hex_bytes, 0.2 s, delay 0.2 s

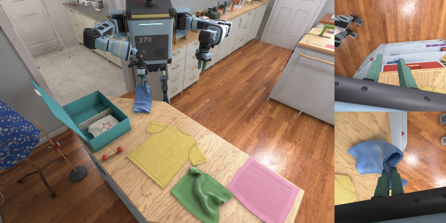R -175 704 992, 0 96 -28, 1 28 96, 6. L 234 578 1006, 1 100 0, 47 0 -88, 32. Base. Camera 818, 0 70 71, 100 0 0

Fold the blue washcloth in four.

8007F87E87DC7FF7FCF49800800800800800800B4B800800800
